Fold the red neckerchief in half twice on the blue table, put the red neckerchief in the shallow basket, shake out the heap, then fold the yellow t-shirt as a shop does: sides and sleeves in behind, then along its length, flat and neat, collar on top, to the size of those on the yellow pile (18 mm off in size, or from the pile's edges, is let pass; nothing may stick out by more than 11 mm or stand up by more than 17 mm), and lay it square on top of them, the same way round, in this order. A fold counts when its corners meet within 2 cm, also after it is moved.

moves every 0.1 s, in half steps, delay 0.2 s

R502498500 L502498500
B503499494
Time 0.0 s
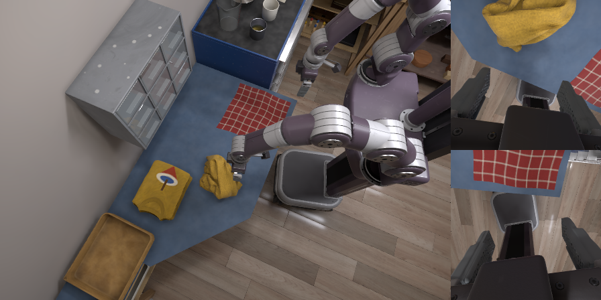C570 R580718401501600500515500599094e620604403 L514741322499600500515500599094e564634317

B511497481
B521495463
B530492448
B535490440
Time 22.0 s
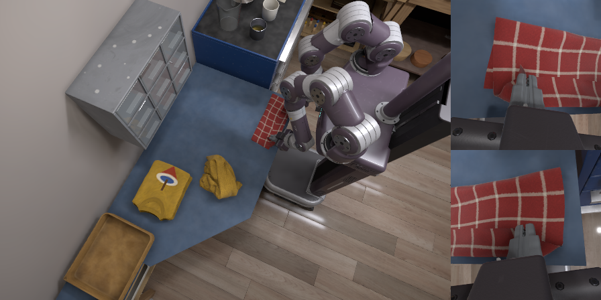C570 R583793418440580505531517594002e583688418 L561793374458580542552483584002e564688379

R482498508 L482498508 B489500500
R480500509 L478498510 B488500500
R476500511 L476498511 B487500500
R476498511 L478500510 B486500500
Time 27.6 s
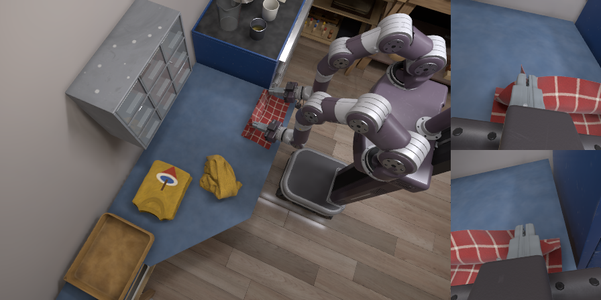C570 R561777429410533529533504594002e611689413 L538777385420533550552496585002e583690358

R514508493 L514508493
R505502497501500502500 L505502497501500502500
hold
hold
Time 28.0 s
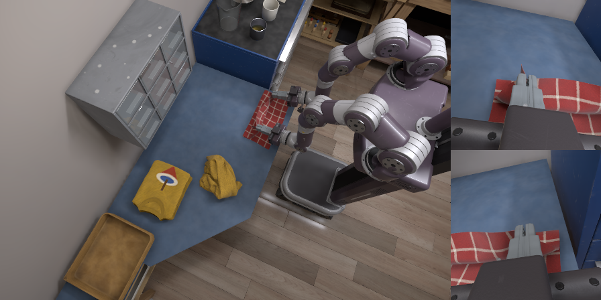C570 R564780428410531531533503594002e612694411 L541780383419531550551497586002e585694358

hold
hold
R509504496 L509502496501500502500
R516510492502502504500 L515508491502498504500
R522514490503502505500 L521514488503498505500
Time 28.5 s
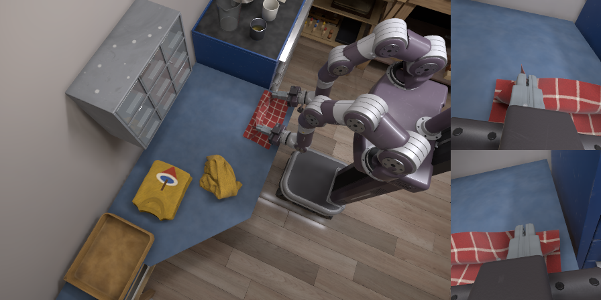C570 R564780428410530531533503594002e612694411 L541780383419530550551497586002e585695358

R525518488504502505500 L524518486501498506500
R525520488505502506500 L524518486502500508500
R525520488503500507500 L523518487503500507500
R524518489503500507500 L523518487503500507500
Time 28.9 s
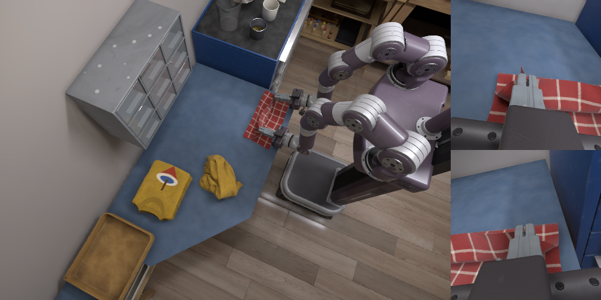C570 R568784426409527533534502594002e615701408 L546784381417527549550498586002e589701358

R522520490503500507500 L522518490503500507500
R520520491503500507500 L521520492503500507500
R520520491504500509500 L520520491504500509500
R520520491504500509500 L520518491504500509500
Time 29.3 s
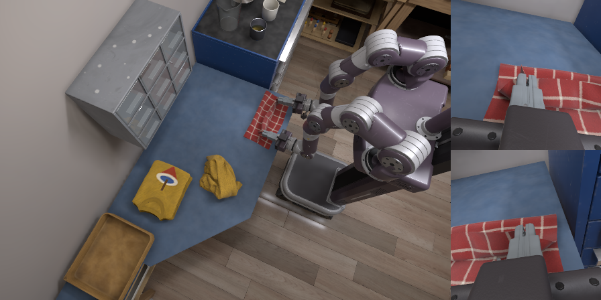C570 R573788424408521533535502594002e618710405 L550788378416521549550498587002e594710357

R518518491503500507500 L518518491503500507500
R514514493503500505500 L514514493503500505500
R513512494503500505500 L511510495503500505500
hold
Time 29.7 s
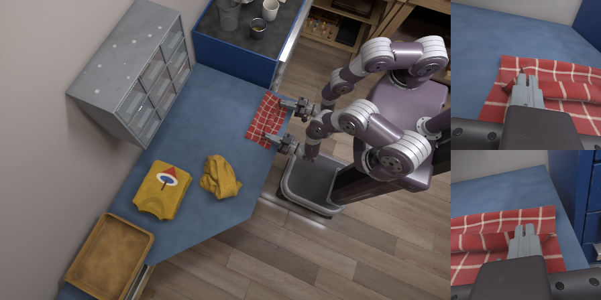C570 R577793422407514534535501594002e623717403 L554793376414514550550499587002e598717355

hold
hold
L502500499
hold
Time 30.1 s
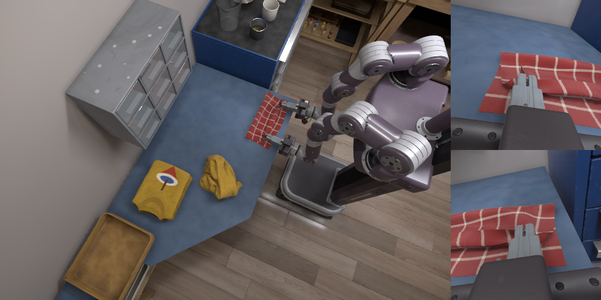C570 R578794421407512534535501594002e624719402 L555793376414512550550499587002e599719355

L502498499
R502496499501500502500 L501496497501500502500
R504496500502500504500 L503496496502500504500
R505494502503500505500 L505494496503500505500
R505492502503500505500 L504494494503500505500
R504494500503500505500 L502494495503500505500
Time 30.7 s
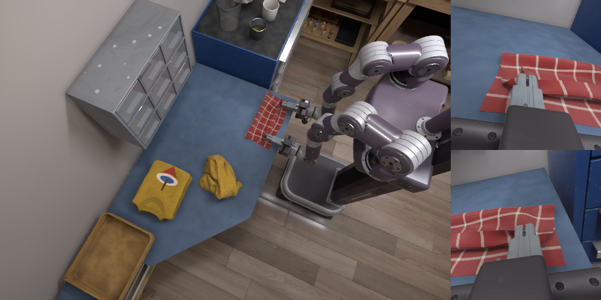C570 R578793422407509534535501594002e624720403 L555793376414509550550499587002e600720354

R504496500
L502498499501500502500
R502498499 L502498499
hold
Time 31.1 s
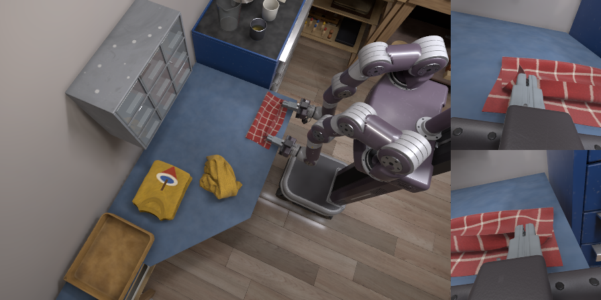C570 R579793422406507534534501594002e625721403 L555792375414507550550499587002e600721353

hold
R504498503500500500521 L500498496500500500521
R507498506500500500538 L501498493500500500538
R507498506 L502498490
R509498505 L501498488
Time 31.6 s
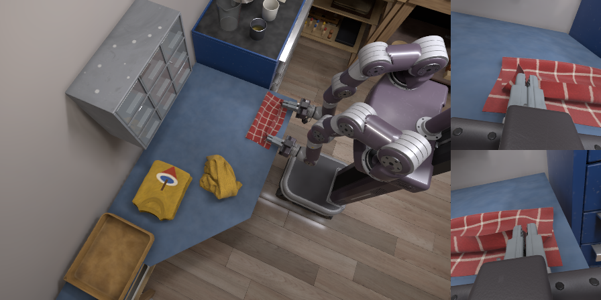C570 R579793422406507534535501594036e625721404 L555792375414507550550499587035e600721353

R512494503499500498500 L505494487498500496500
R517488499497500493504 L510488484497500493504
R520480495495500489500 L516480483495500489500
R525474493493500486500 L520476482493500486500
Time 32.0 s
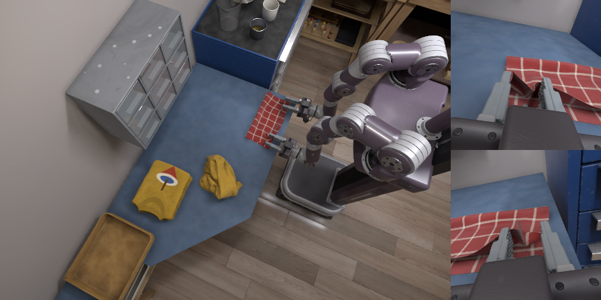C570 R581792423406509534535501594044e625719405 L556792372414509550550499587044e598718352

R526470490491500482500 L522472481491500482500
R524470491491500482500 L523470478491500482500
R523474492492500484500 L520474482492500484500
R519478493494500487500 L516478488494500487500
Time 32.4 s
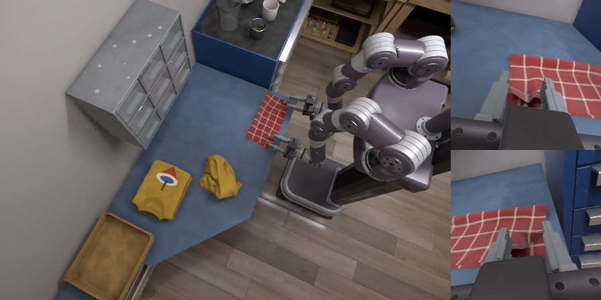C570 R587787422408522533535502594044e620707405 L560786368416523549550498587044e595707355

R512486497497500493500 L510486493
hold
hold
hold
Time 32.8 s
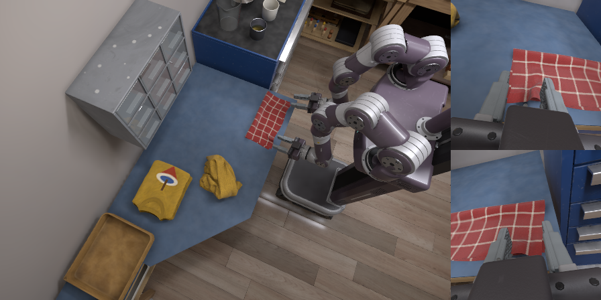C570 R590783421411531532535503594044e619701405 L563783366418531548550497587044e594702356

hold
B503500500
B513500500
B527500500
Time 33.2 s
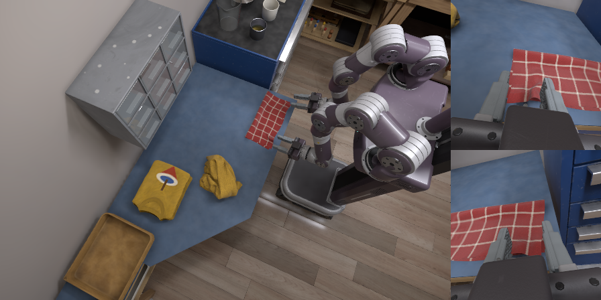C570 R590783421411531532535503594044e618701405 L563783366418530548550497587044e594702357

L495502503499500498500 B538500500
B539500500
B529500500
B513500500
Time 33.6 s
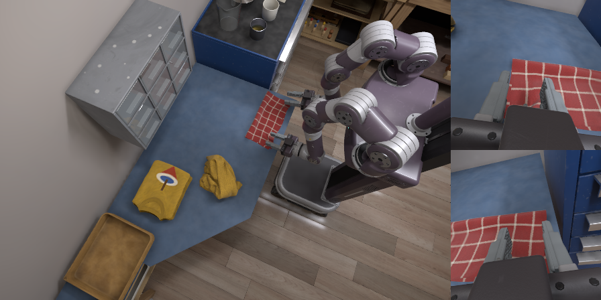C570 R576783427411531532535503594044e606701411 L550783372418531548550497587044e581702363

hold
hold
hold
hold
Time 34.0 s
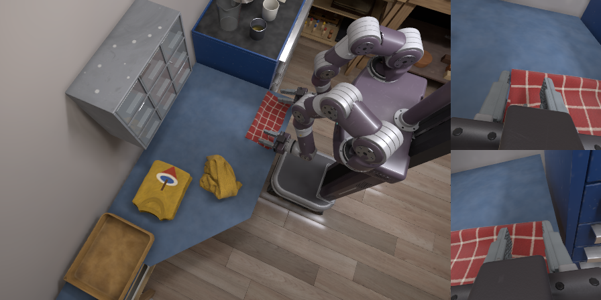C570 R575783428410530532535502594044e603701412 L548782373418530548550497587044e579702364

hold
hold
hold
hold
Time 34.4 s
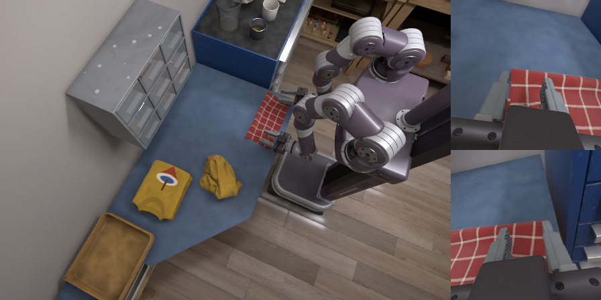C570 R573783429411531532535503594044e603701412 L547783373418531548550497587044e578702364

R510494506497500495500 L500496500497500493500
R517490516493502486500 L496494502493498486500
R522486523491502482500 L497490504491498482500
R527486525492500479500 L499488503491498480500
